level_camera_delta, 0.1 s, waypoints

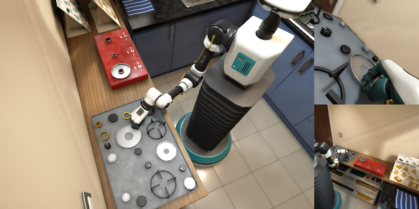R -120 1044 429, -19 96 -20, -67 -28 -69, 0, tips 15 43 123, 24 53 126, 6 54 125, -10 40 63, -21 39 57. Base. Camera 1975, 0 87 49, 100 0 0

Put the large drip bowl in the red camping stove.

R498429498492498508500t509548462i492470482m497473482r500501495l500501496 B500500500
